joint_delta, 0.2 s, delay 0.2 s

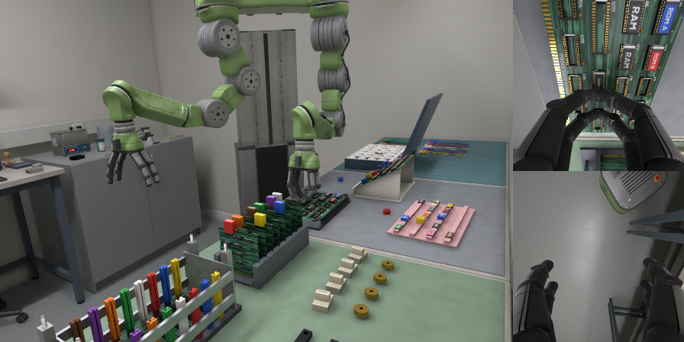R joints 65 -30 73 69 121 146 1, 225 -519 141, 0 0 -100, 57 82 0, 126, tips 18 -74 147, 18 74 147, -18 74 147, -18 -74 147. L joints -38 -19 24 104 137 126 38, 336 -8 48, 10 -10 -99, 72 69 1, 0, tips 18 6 145, 18 -6 145, -18 -6 147, -18 6 147. Torso joints 820. Base. Camera 1348 -354 425, -95 19 -26, 21 98 -6

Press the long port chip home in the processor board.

R501497505500497504497500m500500500 L538483535513476553432500t500500500i500502500m500503498r500497498 T499 B500500500
